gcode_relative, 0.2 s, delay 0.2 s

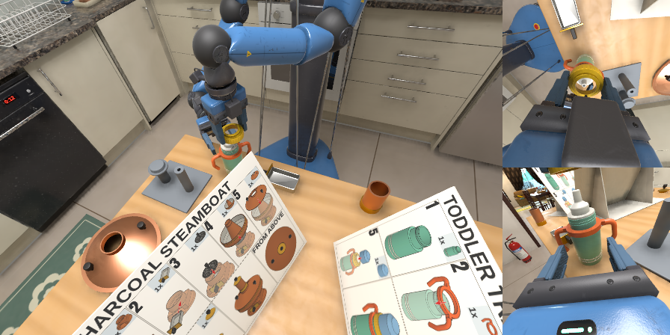R 429 -84 71, 54 83 -17, 84 -55 0, 74. L 471 -9 191, 0 0 -100, 92 -39 0, 61. Base. Camera 834 300 630, -50 -37 -79, -48 87 -10

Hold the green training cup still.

T1 G91 G1 X10.7 Y17.2 Z-3.8
T2 G91 G1 X-1.0 Y-2.9 Z-1.8 A0.0 B0.0 C0.0 S51.5
